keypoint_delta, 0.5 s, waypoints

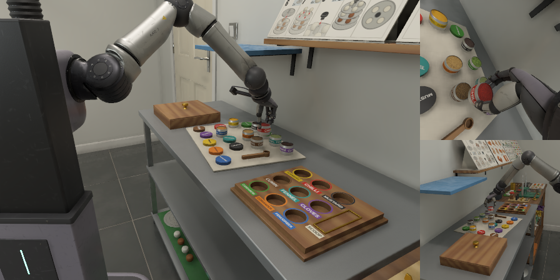R 196 310 908, 0 100 0, 70 0 71, 40, tips 13 12 104, 20 64 105, 5 65 105, -9 36 48. Base. Camera 416, 0 38 92, 100 0 0

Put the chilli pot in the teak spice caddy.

R553506365510499510490500487t500508499i499495499m500496499 B500500500
